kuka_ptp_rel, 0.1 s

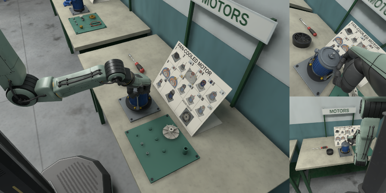R joints 34 -2 107 21 -75 -35, 505 -183 141, 0 0 -100, 100 1 0, 0, tips 22 44 129, 25 67 131, 8 53 82, -13 50 73. Torso joints 840. Base. Camera 77 -704 835, 46 51 -72, 74 -67 0

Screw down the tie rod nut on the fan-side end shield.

PTP_REL {A1 -1.86, A2 -0.86, A3 0.86, A4 -4.86, A5 1.75, A6 8.31}
SET_thumb({thumb_x 0.0, thumb_y 0.8, thumb_z -1.0})
SET_index({index_x 0.9, index_y -1.2, index_z -1.0})
SET_middle({middle_x 0.0, middle_y 1.1, middle_z -0.7})
SET_ring({ring_x 0.0, ring_y -0.2, ring_z -1.0})
